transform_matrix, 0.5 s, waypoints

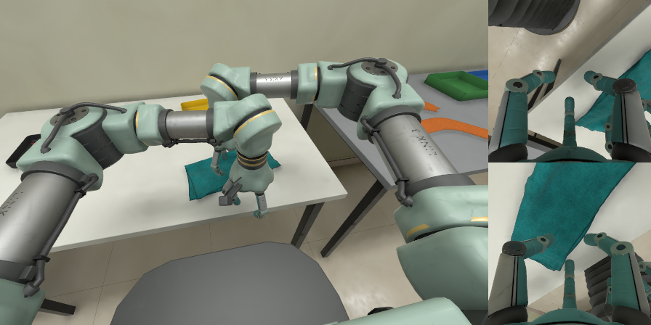R 508 -48 71, 0 0 -100, -97 -26 0, 52, tips 0 -34 147, 29 17 147, -29 17 146. L 369 -84 71, -2 -1 -100, 27 96 -1, 52, tips 0 34 147, 29 -17 147, -29 -17 147. Base. Head -11 46. Camera 105 -16 500, 68 -13 -72, -19 -98 0
right matrix: 0.258 -0.966 0.003 0.508 -0.966 -0.258 0.000 -0.048 0.001 -0.003 -1.000 0.071; gripper: 0.052; thumb: 0.000 -0.034 0.147; index: 0.029 0.017 0.147; middle: -0.029 0.017 0.146
left matrix: -0.964 0.265 -0.015 0.369 0.265 0.964 -0.008 -0.084 0.012 -0.012 -1.000 0.071; gripper: 0.052; thumb: 0.000 0.034 0.147; index: 0.029 -0.017 0.147; middle: -0.029 -0.017 0.147
base: 0.000 0.000 0.000
head: -0.190 0.804

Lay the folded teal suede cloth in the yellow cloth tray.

right matrix: 0.257 -0.966 0.002 0.509 -0.966 -0.257 0.000 -0.048 0.000 -0.002 -1.000 0.071; middle: -0.029 0.017 0.147
left matrix: -0.964 0.265 -0.016 0.370 0.265 0.964 -0.008 -0.085 0.013 -0.012 -1.000 0.071; thumb: 0.000 0.035 0.147; index: 0.029 -0.017 0.146
base: 0.049 -0.002 0.006
